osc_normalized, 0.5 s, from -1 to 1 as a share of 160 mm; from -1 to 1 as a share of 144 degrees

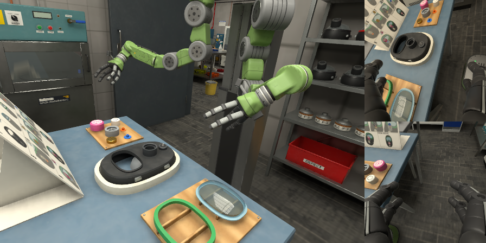R 463 -523 164, 74 25 -63, 30 -95 -3, 97, tips 18 -58 147, 18 55 147, -18 55 147, -18 -55 147. L 342 253 169, 51 -56 -66, -86 -33 -39, 126, tips 18 84 140, 18 -85 140, -18 -85 140, -18 85 140. Base. Camera 819 675 435, -57 -72 -39, -80 59 6

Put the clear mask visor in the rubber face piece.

[0.084, 0.730, -0.135, -0.046, 0.041, 0.138, 0.03, 0.000, 0.085, -0.001, 0.000, -0.114, -0.001, 0.000, -0.114, -0.001, 0.000, 0.113, -0.001, 0.259, 0.346, -0.120, 0.134, -0.074, -0.148, -1.00, 0.000, 0.025, -0.003, 0.000, -0.042, -0.009, 0.000, -0.042, -0.009, 0.000, 0.042, -0.009, 0.000, 0.000, 0.000]
